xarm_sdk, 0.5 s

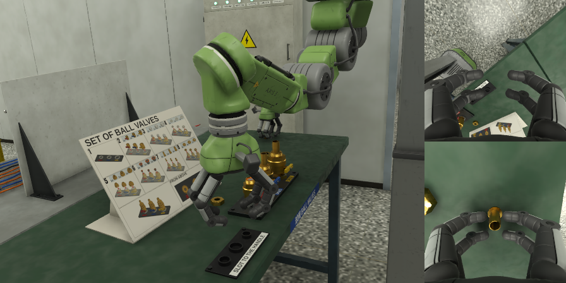R 495 -456 5, -1 0 -100, -21 -98 0, 23, tips 18 -21 130, 18 19 130, -18 19 130, -18 -19 130. L 134 641 216, 0 0 -100, 67 74 0, 37, tips 19 27 130, 18 -26 131, -18 -26 130, -18 26 131. Base. Camera -140 1168 532, 48 -83 -29, -87 -48 -8
right.set_servo_cartesian([495.1, -456.4, 4.7, 179.9, 0.4, -12.0])
right.set_gripper_position(158)
right.move_thumb(18.5, -20.6, 130.2)
right.move_index(18.4, 18.9, 129.5)
right.move_middle(-18.4, 19.0, 129.6)
right.move_ring(-18.4, -19.0, 129.6)
left.set_servo_cartesian([133.9, 641.2, 216.1, -179.9, 0.2, 137.8])
left.set_gripper_position(249)
left.move_thumb(18.7, 26.5, 130.4)
left.move_index(18.4, -26.4, 130.6)
left.move_middle(-18.4, -26.2, 130.1)
left.move_ring(-18.4, 26.4, 130.8)
base.move(0.0, 0.0, 0.0)

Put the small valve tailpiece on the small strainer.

right.set_servo_cartesian([494.5, -455.8, 5.4, 180.3, 0.1, -11.5])
right.set_gripper_position(87)
right.move_thumb(18.5, -14.9, 130.7)
right.move_index(18.4, 13.6, 130.6)
right.move_middle(-18.4, 13.5, 130.6)
right.move_ring(-18.4, -13.3, 130.6)
left.set_servo_cartesian([134.2, 641.2, 216.1, -179.8, 0.1, 137.8])
left.move_thumb(18.7, 25.7, 130.1)
left.move_index(18.4, -26.5, 130.6)
left.move_middle(-18.4, -26.3, 130.0)
left.move_ring(-18.4, 26.1, 130.7)
base.move(0.1, -0.1, 0.0)
